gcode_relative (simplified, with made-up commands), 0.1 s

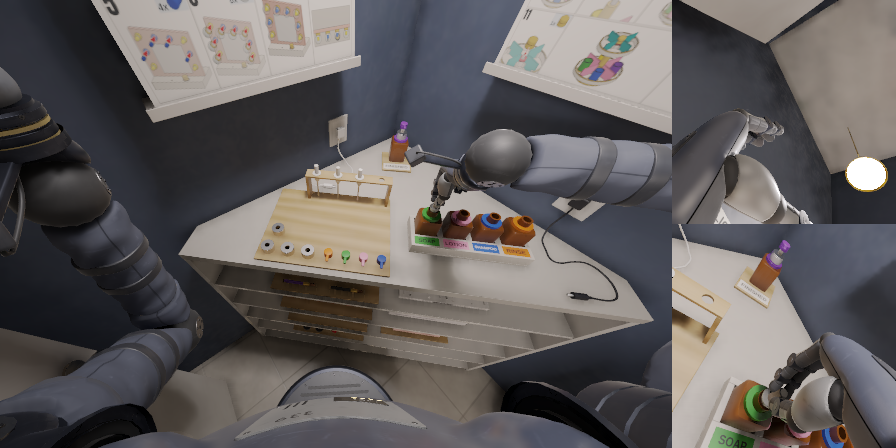R 483 -253 1016, 3 -3 -100, 95 -32 4, 2, tips 15 37 124, 24 55 126, 7 54 125, -10 43 56, -22 41 51. L 344 219 1435, 32 -63 70, 20 -68 -71, 96, tips 15 12 123, 21 -106 124, 4 -106 125, -13 -107 122, -28 -104 102. Camera 126 -4 1393, 62 -3 -78, -4 -100 0

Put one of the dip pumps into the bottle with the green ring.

T1 G91 G1 X0.3 Y0.3 Z-1.3 A0.0 B0.0 C0.0 S0.0
